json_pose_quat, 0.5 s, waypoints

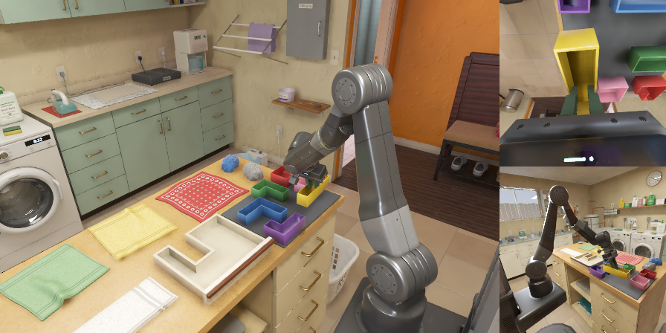R 439 -331 123, -1 -44 -90, 100 -2 0, 17. Camera -7 695 807, 51 -72 -48, -82 -57 -3
{"arm": {"position": [0.439, -0.331, 0.123], "rotation": [0.159, 0.698, 0.680, -0.161], "gripper": 0.017}}

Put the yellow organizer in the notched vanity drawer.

{"arm": {"position": [0.495, -0.192, 0.150], "rotation": [0.188, 0.540, 0.811, -0.126], "gripper": 0.020}}
